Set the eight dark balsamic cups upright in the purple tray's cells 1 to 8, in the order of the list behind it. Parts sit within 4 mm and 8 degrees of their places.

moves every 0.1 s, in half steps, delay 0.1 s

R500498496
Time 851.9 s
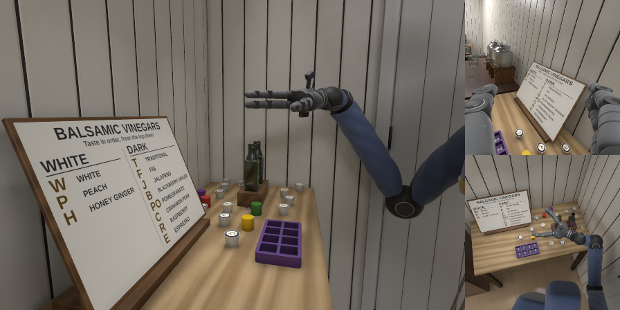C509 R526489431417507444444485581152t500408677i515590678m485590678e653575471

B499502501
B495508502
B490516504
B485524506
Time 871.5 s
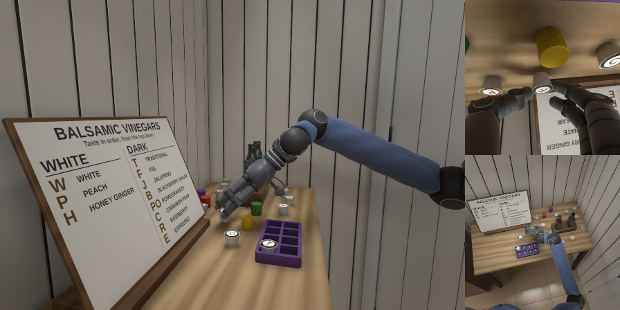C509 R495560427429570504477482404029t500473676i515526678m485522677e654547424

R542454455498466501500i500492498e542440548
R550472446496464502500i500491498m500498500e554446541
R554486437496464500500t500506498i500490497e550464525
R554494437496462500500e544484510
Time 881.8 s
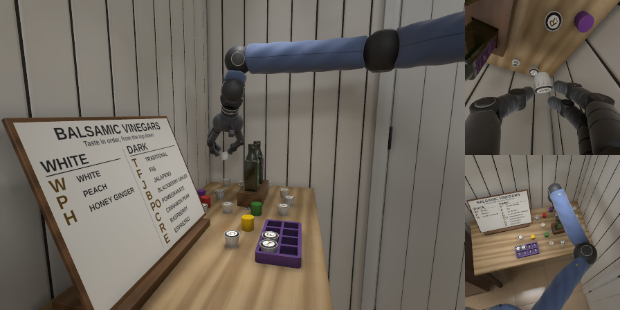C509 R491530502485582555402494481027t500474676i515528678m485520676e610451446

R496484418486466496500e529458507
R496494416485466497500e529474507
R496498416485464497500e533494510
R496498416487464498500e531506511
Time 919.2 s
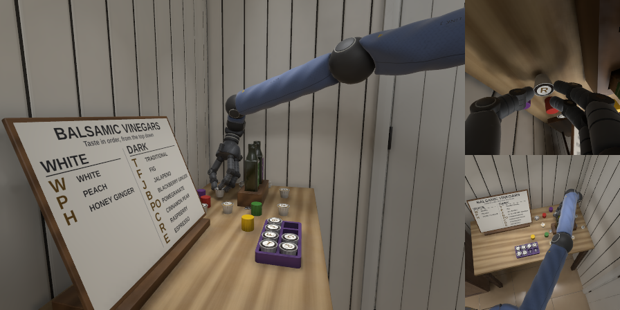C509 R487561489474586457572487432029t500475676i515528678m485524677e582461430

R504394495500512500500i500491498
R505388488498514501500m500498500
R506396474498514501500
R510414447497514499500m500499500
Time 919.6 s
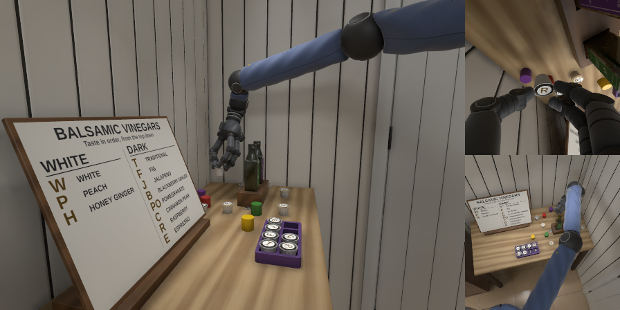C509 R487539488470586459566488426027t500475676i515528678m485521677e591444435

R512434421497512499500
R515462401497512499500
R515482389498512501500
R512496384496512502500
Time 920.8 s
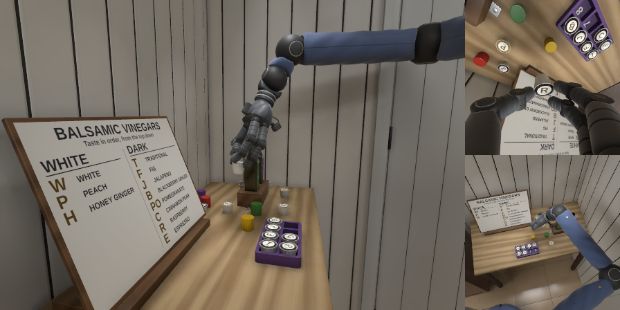C509 R506526427458585468540486409027t500475676i515528678m485520676e649444455

R591506433497512499500
R589516434497512499500
R584530436496512500500
R568558445496512500500e565538499
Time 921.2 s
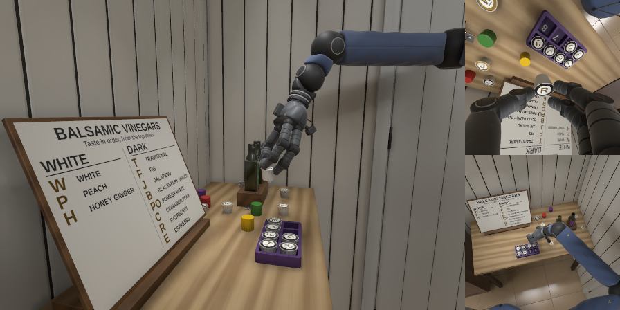C509 R525529413454584472530485406027t500475676i515528678m485520676e669447456

R550578455497510499500e546542500
R530588463497510499500e525548500
R518586474497510499500
R511564483498508501500
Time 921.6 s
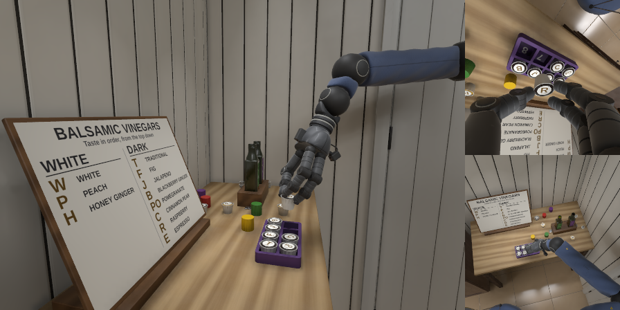C509 R534546405451584474522483404027t500475676i515528678m485521676e678456456

R507542487500506500500
R505520493
Rt500505499i500490497
hold
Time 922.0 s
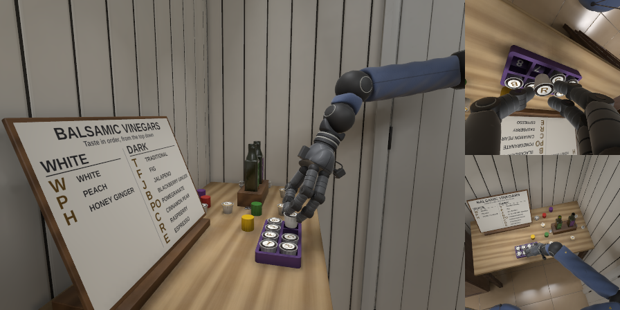C509 R536554403451583476519483403027t500475676i515528678m485521676e679462455

hold
R494516497
R491532496
R494538497
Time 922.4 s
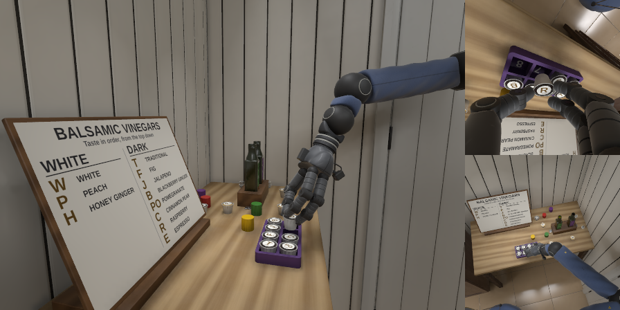C509 R535557403451584476519483403027t500475676i515528678m485521676e679463455

R499530498e502516499
R501516497e502508499
Re504502500
hold
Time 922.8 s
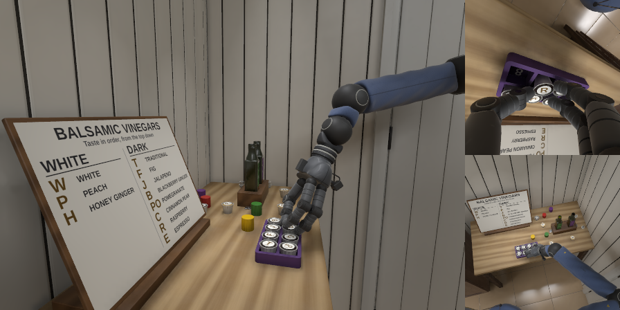C509 R535563403451584476519483403027t500475676i515528678m485521676e677466455

hold
Rt500504499i500493498
R499496498t500501500i500498500
R499494498t500499500i500501500m500501500
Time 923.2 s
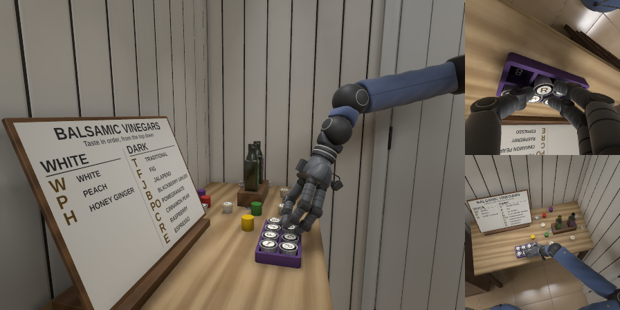C509 R534563403451584476519483403027t500475676i515528678m485521676e677466455

R498494496t500498500i500502500m500502500
Rt500496500i500503500m500504500
R501496497m500504500
Rt500497500i500502500m500504500
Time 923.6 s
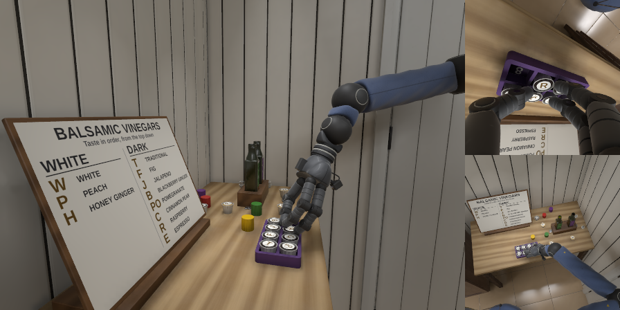C509 R534562403451584476519483403032t500472676i515530678m485523676e677466455

Ri500500499m500504501
R501494497t500496500i500502500m500507501
R501472497500498500500t500494500i500504500m500509501
R499444498498494501500t500494500
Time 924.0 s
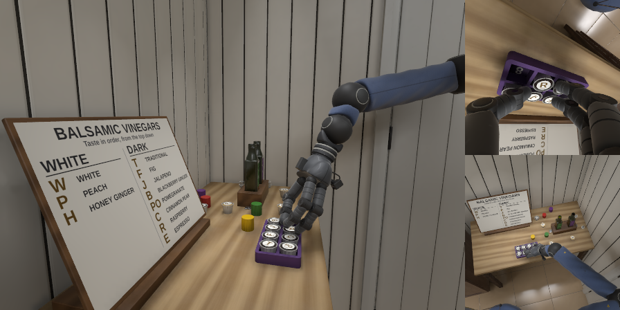C509 R535561403451584476519483403039t500468676i515532678m485529677e677466455

R496418497499486503500
R496404500499478503500
R481402506496474502500m500502500e490448503
R462410514496474502500e467446502
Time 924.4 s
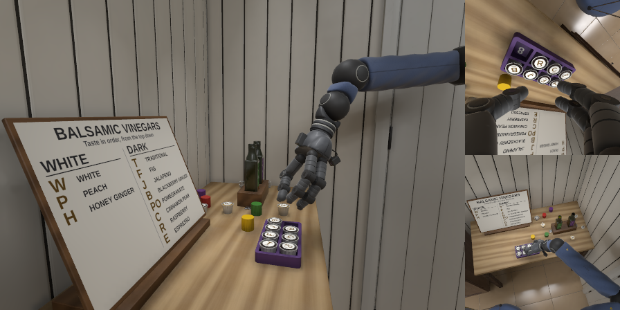C509 R534543403452582469531483406049t500463676i515535678m485534678e679459455

R437432523496474502500
R420456532497474504500
R409478538497474504500
R408488541499476503500
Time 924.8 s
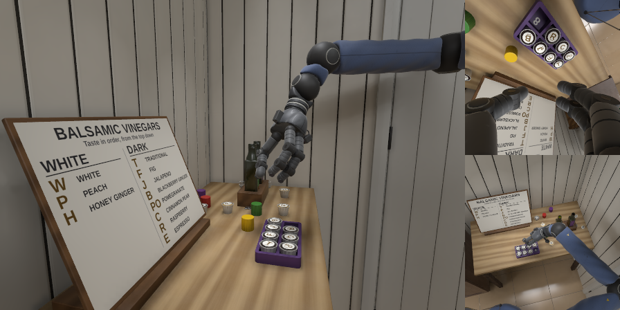C509 R520531409458580458549481415050t500463676i515535678m485536678e667451456

R410496544499476503500e396488493
R412498548497476504500e393484487
R419498555497476504500e389478480
R423496564500476504500
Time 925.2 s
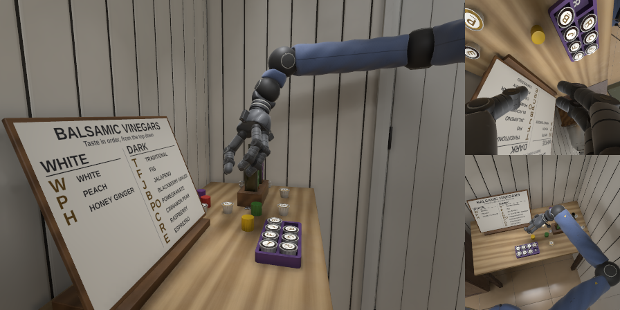C509 R500530420465578448565480427050t500463676i515535678m485536678e644448455

R430498572500476504500
R438504574499478503500
R446516568499480503500
R453526560501480502500
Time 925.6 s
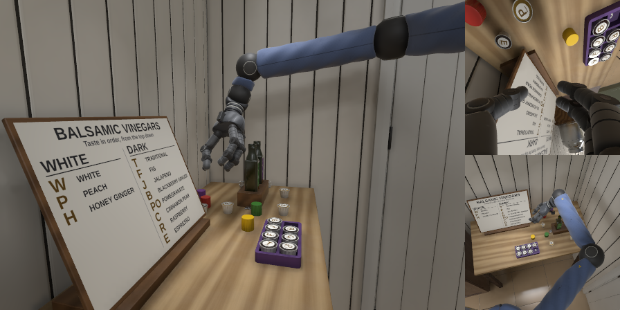C509 R486531436473576441578481440050t500463676i515535678m485536678e618442448

R458544552502480504500
R461562542500480504500e366528425
R471578530499478503500e377546428
R479580520501478502500e397566431
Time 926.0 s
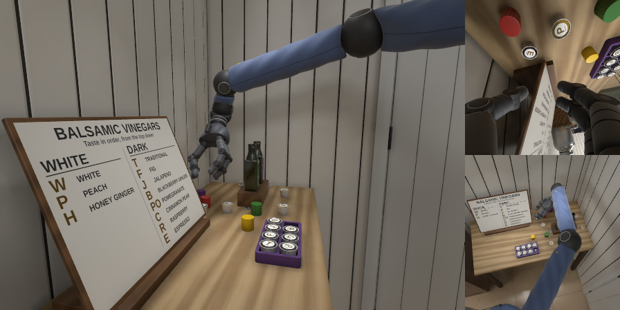C509 R477542447481574436587482454050t500463676i515535678m485536678e590442434

R488570511501482502500e422578444
R495552503501488502500e450568463
R499532498503494501500e468550474
hold
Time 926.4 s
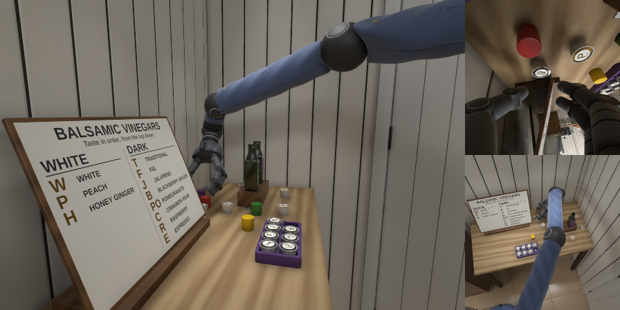C509 R474555450489574433592483465050t500463676i515535678m485536678e573454424

R501502497
hold
hold
hold
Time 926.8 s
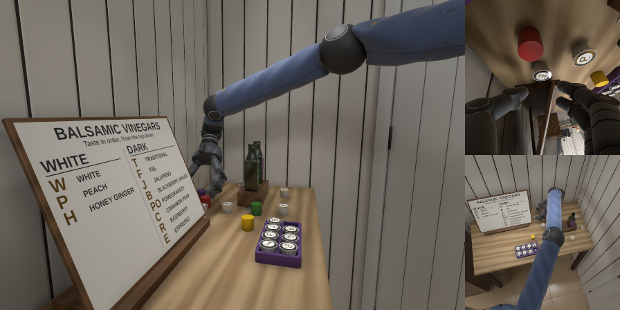C509 R474556450489574434592483465050t500463676i515535678m485536678e572456422

hold
R504498495
R504498495
hold
hold
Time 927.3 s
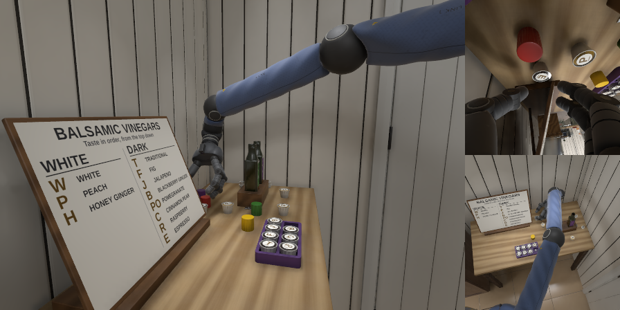C509 R474557450489574434592483465050t500463676i515535678m485536678e572455423

R502512495
R501528493
R500532491
R501526493
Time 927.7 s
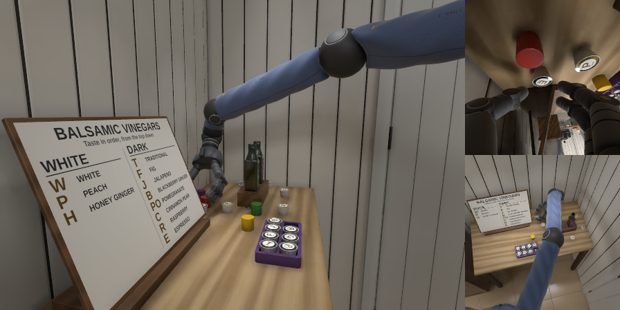C509 R474561450489574434592483465050t500463676i515535678m485536678e572458422

R502512495
R502502495
hold
hold
R500502496t500504500i500496500m500497500
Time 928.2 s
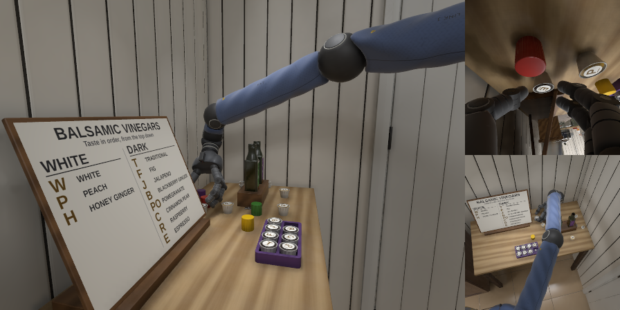C509 R474564449489574434592483465050t500463676i515535678m485536678e571461422

R502504495t500511500i500489500m500489500
R502502495
Rt500502500i500498500m500499500
Rt500499500i500499500m500499500
